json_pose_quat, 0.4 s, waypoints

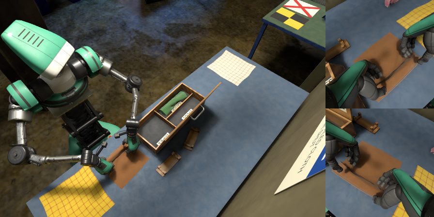R 521 -77 872, -49 23 -84, 87 17 -46, 31, tips 15 24 125, 21 70 125, 4 70 125, -13 70 121, -27 72 109. L 523 59 872, -51 -21 -83, -86 17 48, 31, tips 15 -24 125, 21 -70 125, 4 -70 126, -13 -71 121, -28 -72 109. Base. Camera 1047 -174 2069, -39 41 -82, 70 71 2
{"right": {"position": [0.521, -0.077, 0.872], "rotation": [0.272, -0.639, -0.715, 0.081], "gripper": 0.031, "thumb": [0.015, 0.024, 0.125], "index": [0.021, 0.070, 0.125], "middle": [0.004, 0.070, 0.125], "ring": [-0.013, 0.070, 0.121], "little": [-0.027, 0.072, 0.109]}, "left": {"position": [0.523, 0.059, 0.872], "rotation": [0.274, 0.636, -0.716, -0.093], "gripper": 0.031, "thumb": [0.015, -0.024, 0.125], "index": [0.021, -0.070, 0.125], "middle": [0.004, -0.070, 0.126], "ring": [-0.013, -0.071, 0.121], "little": [-0.028, -0.072, 0.109]}, "base": [0.000, 0.000, 0.000]}

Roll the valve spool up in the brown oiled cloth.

{"right": {"position": [0.510, -0.071, 0.887], "rotation": [0.197, -0.656, -0.728, 0.022], "gripper": 0.077, "thumb": [0.015, -0.002, 0.125], "index": [0.021, 0.095, 0.125], "middle": [0.004, 0.096, 0.125], "ring": [-0.013, 0.095, 0.122], "little": [-0.028, 0.096, 0.106]}, "left": {"position": [0.524, 0.072, 0.904], "rotation": [0.246, 0.623, -0.738, -0.081], "gripper": 0.070, "thumb": [0.015, -0.004, 0.125], "index": [0.021, -0.089, 0.125], "middle": [0.004, -0.089, 0.126], "ring": [-0.013, -0.090, 0.121], "little": [-0.027, -0.089, 0.109]}}
